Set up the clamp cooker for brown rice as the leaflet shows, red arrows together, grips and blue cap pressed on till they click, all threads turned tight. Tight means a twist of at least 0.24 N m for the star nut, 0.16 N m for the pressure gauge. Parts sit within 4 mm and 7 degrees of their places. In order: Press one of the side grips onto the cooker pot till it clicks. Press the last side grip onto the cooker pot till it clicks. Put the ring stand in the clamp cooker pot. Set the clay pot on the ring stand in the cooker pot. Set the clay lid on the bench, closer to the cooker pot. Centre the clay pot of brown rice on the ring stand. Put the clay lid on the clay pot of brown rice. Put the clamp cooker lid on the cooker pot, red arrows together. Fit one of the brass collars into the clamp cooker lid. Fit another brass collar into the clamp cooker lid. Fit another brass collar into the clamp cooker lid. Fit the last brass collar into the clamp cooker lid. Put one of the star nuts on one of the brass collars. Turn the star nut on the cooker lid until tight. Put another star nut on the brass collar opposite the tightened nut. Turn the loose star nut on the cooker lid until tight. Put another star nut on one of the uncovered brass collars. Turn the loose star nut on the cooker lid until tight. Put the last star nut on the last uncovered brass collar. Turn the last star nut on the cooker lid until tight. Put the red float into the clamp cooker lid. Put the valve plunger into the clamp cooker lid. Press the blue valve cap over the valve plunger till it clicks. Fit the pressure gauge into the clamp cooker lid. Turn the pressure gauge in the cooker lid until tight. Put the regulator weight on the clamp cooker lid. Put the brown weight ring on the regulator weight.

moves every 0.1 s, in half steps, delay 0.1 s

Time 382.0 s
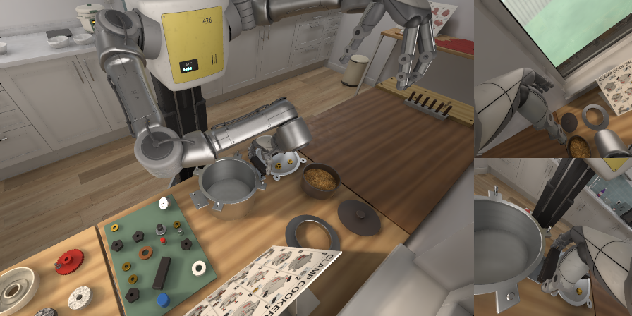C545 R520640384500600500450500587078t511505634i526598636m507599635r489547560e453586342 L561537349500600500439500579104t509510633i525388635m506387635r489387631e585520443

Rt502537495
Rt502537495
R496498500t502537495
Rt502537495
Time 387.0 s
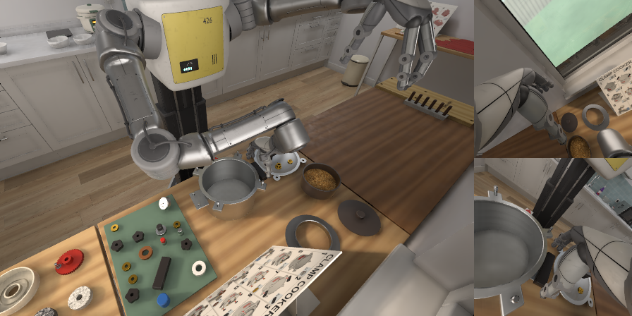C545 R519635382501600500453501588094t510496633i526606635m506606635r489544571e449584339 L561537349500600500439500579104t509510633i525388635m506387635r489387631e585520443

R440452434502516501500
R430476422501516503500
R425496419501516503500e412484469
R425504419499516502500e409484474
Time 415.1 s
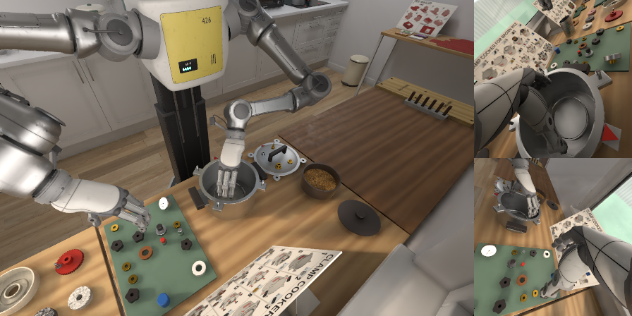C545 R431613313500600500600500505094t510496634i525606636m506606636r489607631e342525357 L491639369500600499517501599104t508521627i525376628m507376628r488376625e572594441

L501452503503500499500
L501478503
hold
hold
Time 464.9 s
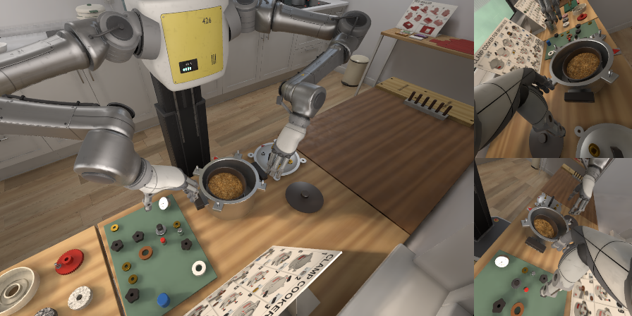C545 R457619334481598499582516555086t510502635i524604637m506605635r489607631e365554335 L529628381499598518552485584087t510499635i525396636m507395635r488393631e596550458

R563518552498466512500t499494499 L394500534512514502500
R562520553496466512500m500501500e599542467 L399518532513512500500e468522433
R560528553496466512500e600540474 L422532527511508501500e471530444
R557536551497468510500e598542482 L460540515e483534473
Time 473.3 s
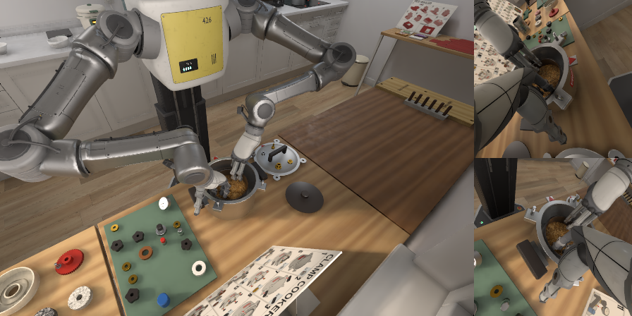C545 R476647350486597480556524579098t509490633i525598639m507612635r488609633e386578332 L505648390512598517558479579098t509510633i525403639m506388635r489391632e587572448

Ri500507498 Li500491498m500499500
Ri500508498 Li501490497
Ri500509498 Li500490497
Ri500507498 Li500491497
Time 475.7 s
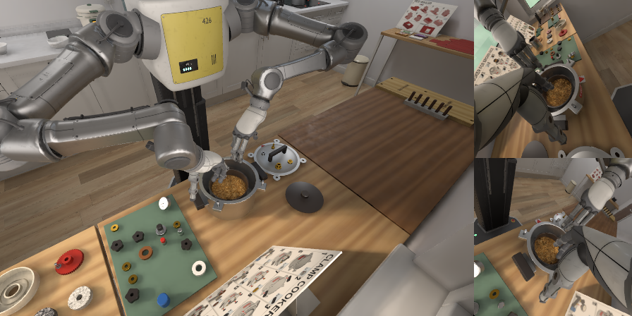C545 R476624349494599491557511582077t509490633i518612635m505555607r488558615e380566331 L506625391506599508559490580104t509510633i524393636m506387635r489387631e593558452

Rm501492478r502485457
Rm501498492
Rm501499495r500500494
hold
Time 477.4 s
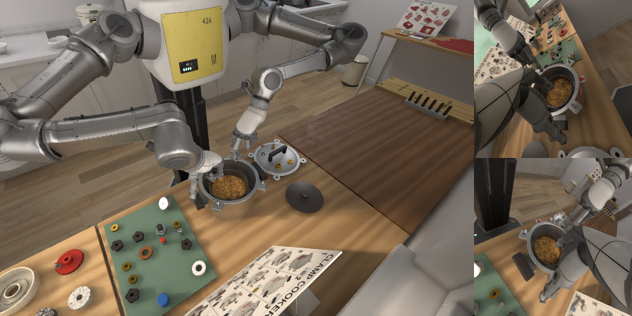C545 R476624349494599491557511582073t509490633i516612634m507547581r489543571e380566331 L506625391506599508559490580104t509510633i525392636m507387635r489456572e593558452

R491486495501506498500 L513494498
R479476484501512498500t501504501i500493502 L530492491499502502500t501495501i501497499m500502500
R459474471501522498500t501507501i500490502 L554504483t501492501i501500499m500506500
R445480459503532499500t502510501i500487501e431454522 L575520479496504503500t502489501i501504499m500509500
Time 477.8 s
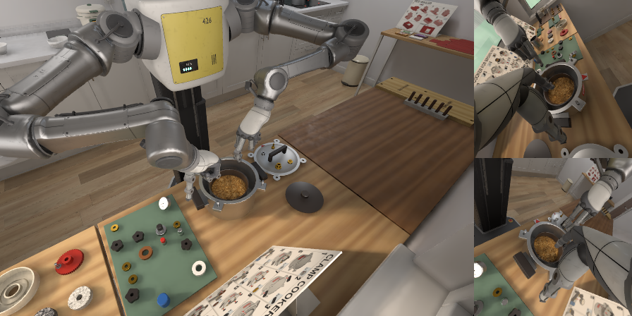C545 R472621346494600492564510576066t509494634i516606636m507547581r489543571e374562332 L512624388506600508560490579098t509505634i525393637m507389635r489456572e594555456

R437480453504538497500t502510500i500489500 L588530474496504503500t502490500i500506499m500510500
R436482450504538497500t502509500i500490497 L592532472496504503500t502490500m500511500
R432482448502538496500t502509497i500491494 L592538472496504503500t502490500i500505499m500511500
R433482446502538496500t502510494i500490491 L592540472495504502500t502489500i500507499m500511500
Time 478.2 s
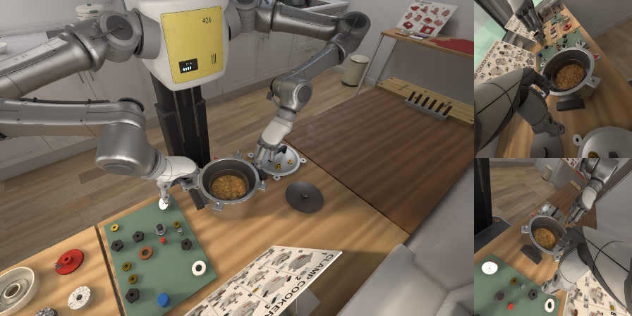C545 R458617335495600496582506556046t511506634i516591633m507547581r489543571e358550340 L530632382504600506563493578075t512493634i525400636m507403635r489456572e597552464

R432482448502538496500t503510491i500491491 L589544473495504502500t502489500i500510500m500511500
R432482448502540496500t502510491i500491494 L587546474495504502500t502490500i500510500m500511500
R432482448500540496500t502510494i501491497 L587550474496504503500t501493500i500511500m500510500
R433482451500538496500t502509497i500497499 L587550474496504503500t500498500i500511500m500505500
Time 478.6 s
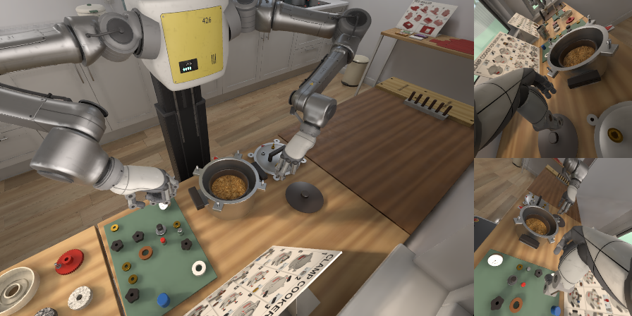C545 R446614325497600499594503534029t514518624i517580624m507547581r489543571e349540347 L546640376502600503565497576052t513481634i525411635m507415635r489456572e598551465

R437482453500536496500i500497500 L581548475t500498500i500505500m500503500
R442484456501534498500t499499503i501495499m500500499 L573544478496504500500t500502500i500499500m500501500
R456496468501526498500t499493502i500499500 L551540484t500495500i500501500m500504500r500500499
R473508483501516498500t499496499i500499500 L530532495t500500501m500501500
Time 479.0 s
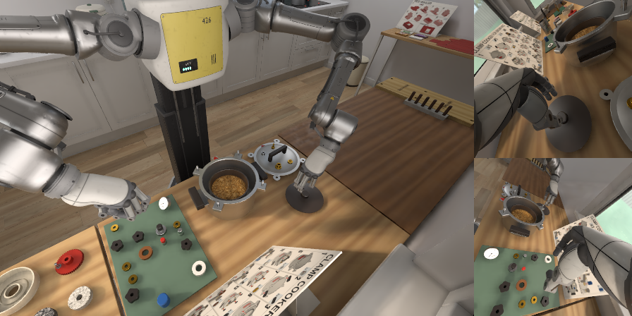C545 R432612315500600500600500508023t515521625i518574623m507547580r489543571e342526356 L563651370500600500567500574045t514480634i525417635m507420635r489456572e596555461

R488508493t500500497i499502500 L512518499500500500500t500497500i500502500m500501500e495514488
Rt501503498i500501500m500500501 Lt500501500i500502500m500499500
R499498502t501505499 Lr500500501
Rt501505499i501495499m499500500
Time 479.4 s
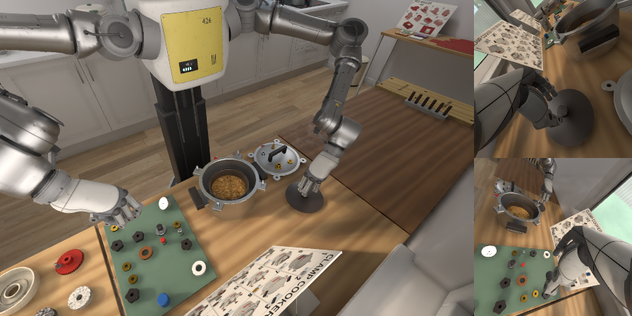C545 R431613313500600500600500505023t515522622i517576623m507547580r489543571e342525357 L564654370500600500567500574041t514478634i525420635m507421635r489456571e596557460

Rt500501500i500499500m499500500 L500502504
Rt500501500i500499500m500500499 L499522502
Rt500501501i499502501m501500500 L500542500t500498500i500501500m500501500
L500550500t500497500r500500499
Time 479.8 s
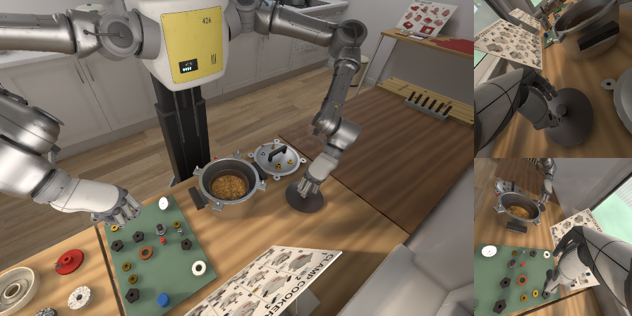C545 R431613314500600500600500505019t515525622i517575623m507547580r489543571e342526357 L564658370500600500567500574041t514478634i525421635m507421635r489456572e595560459

Ri500501500 L501544503t501490498i500504499m500504499r500500498
L501526503498500499500t500499500i501500500m499500500r500501500
Lt500493499i500504500m500503500r500500499
Lt499503501i500499501m500500501r500500501
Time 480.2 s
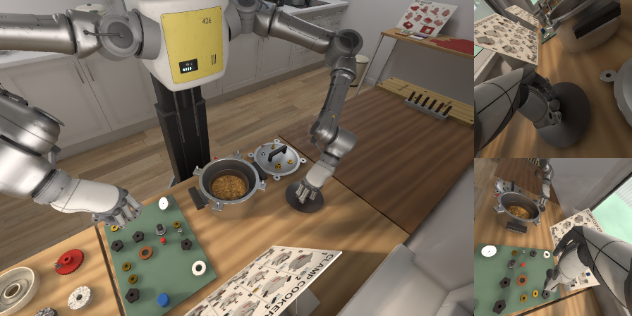C545 R431613313500600500600500505019t516526622i517575624m507547580r489543571e342525357 L565664369500600500567500574033t515473633i526423635m507423635r489457571e594565458

Lt500502500
Li500503500m500503500
R501498503 Lt500502500i500507500m500507500
Li500510500m500510500
L500502504
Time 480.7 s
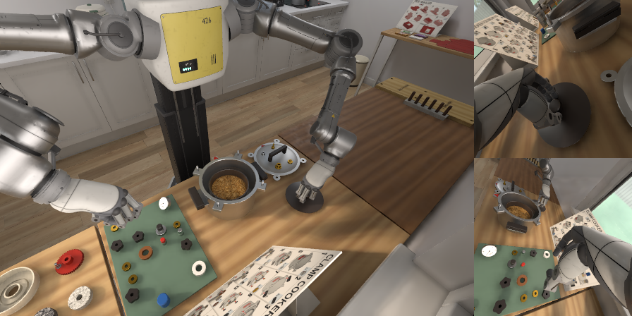C545 R431613313500600500600500505019t516526622i517575623m507547580r489543571e342526357 L565664369500600500567500574031t514475634i526427636m507428635r489456571e594565459

Lt501491499i499503499m500502499r500500499
Lt502482497i499504498m500504497r500500497
Lt502477494i499507497m500507496
Lt501480494i499508497r500500497
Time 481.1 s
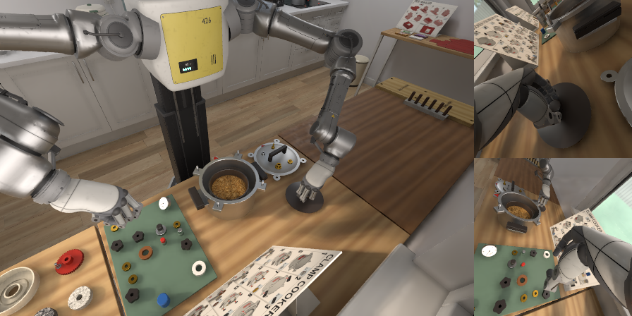C545 R431613314500600500600500505019t516526622i517575623m507547580r489543571e342526357 L565664369500600500567500574023t515471634i525431635m507431635r489456569e594565459

Lt501480495i499511497m499511496r500500497
Lt501481495r500500497
Lt501481495r500500497
Lt501480494i498510497r500499497
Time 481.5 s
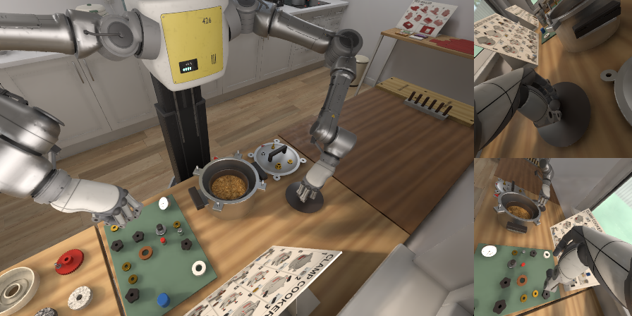C545 R431613314500600500600500505019t516526622i517575623m507547580r489543571e342526357 L565664369500600500567500574022t515470634i526432635m506432635r489456566e594565458

L500498504t501480494m500509496r500499497
L498480504t501480494r500499497
L494456503t501480494e506468501
L477428501t501480494r500499498e508444498
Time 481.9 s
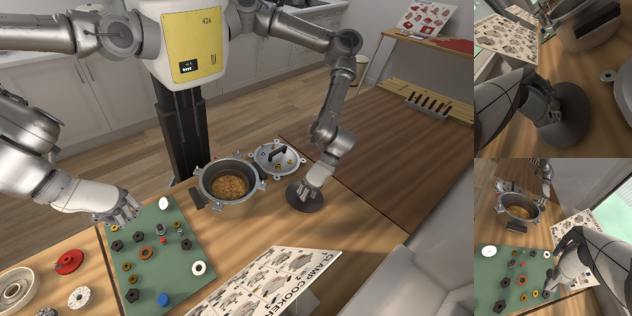C545 R431613313500600500600500505019t516526622i517575623m507547580r489543571e342526357 L565663370500600500567500574022t515470634i526432635m507432635r489455563e594564459

L456412502500498500500t501480494
L440404502t501480494r500498499
L433406503500496500500t501480494
L431408502t500480494
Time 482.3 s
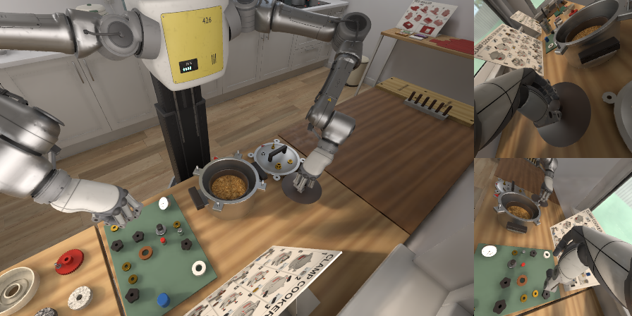C545 R431613314500600500600500505019t516526622i517575623m507547580r489543571e342525357 L555645369501600500566500575022t515470634i526432635m507432635r489454560e596548459

L428410500499496502500t500480494
L420420501t500480494
L409436501501496503500t500480494
L398458500t500480494
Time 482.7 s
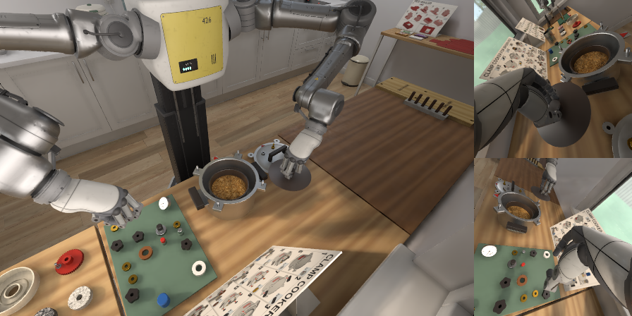C545 R431613314500600500600500505019t516526622i517575623m507547580r489543571e342525357 L542629369501600500564500576022t515470634i526432635m507432635r489453560e596543459

L389476500500498500500t500480494
L386490501500498500500t500480494m500509497
L386496501499496502500t500480494e470550441
L388504502499496502500t500480494e463556437
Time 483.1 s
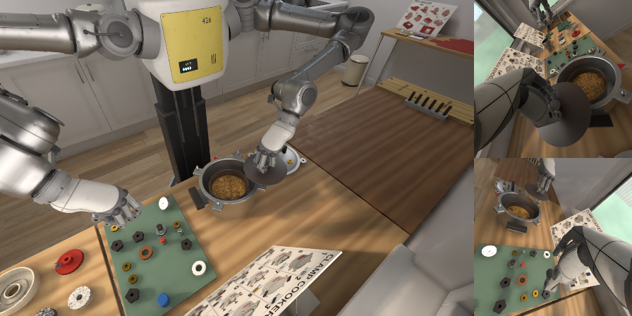C545 R431613313500600500600500505019t516526622i517575623m507547580r489543571e342525357 L517623369501600500562499578022t515470634i526432635m507432635r489453560e591551448

L390514503t500480494m499509496e457562436
L404536501499498502500t500480494e455570444
L425554501t500480494
L458558503t500480494
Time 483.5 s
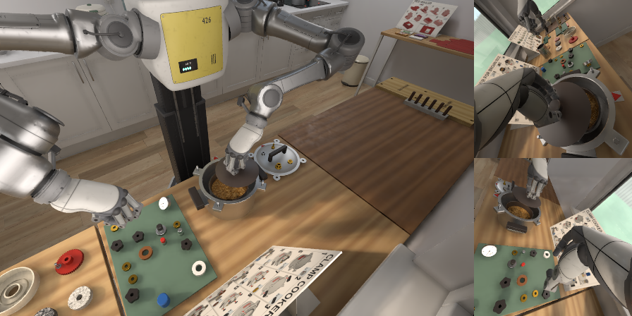C545 R431613314500600500600500505019t516526622i517575623m507547580r489543571e342525357 L497627368500600501561499579022t515470634i526432635m507432635r489453560e584561438

L486548504t499480494
L500528504498500499500t499480494
Lt499480494
Lt499480494
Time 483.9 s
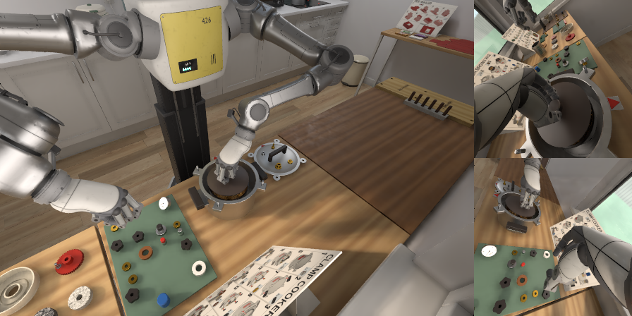C545 R431613314500600500600500505019t516526622i517575623m507547580r489543571e342525357 L492637368500600500561500580022t515470634i526432635m506432635r489453560e580572436

L501498503t499480494
Lt499480494
Lt499480494
Lt499480494
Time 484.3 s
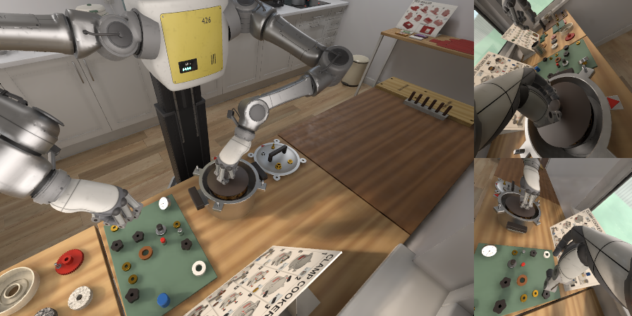C545 R431613313500600500600500505019t516526622i517575623m507547580r489543571e342525357 L492637368500600500561500580022t515470634i526432635m506432635r489453560e580572436

L503496504t499480494
Lt499480494
Lt499480494
Lt498480494i499509497
Lt498480494
L501506503t498480494
